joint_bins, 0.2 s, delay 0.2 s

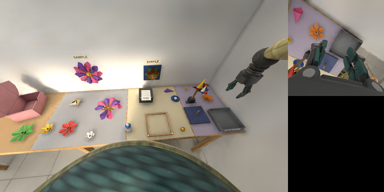R joints 151 18 -9 107 -25 -40 58, 693 -448 1005, 4 -9 -100, -83 -55 2, 60. Torso joints 603. Base. Camera 126 18 1450, 65 16 -75, 25 -97 0

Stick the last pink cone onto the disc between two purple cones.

110 117 129 104 135 126 138 137 128 128 128 128
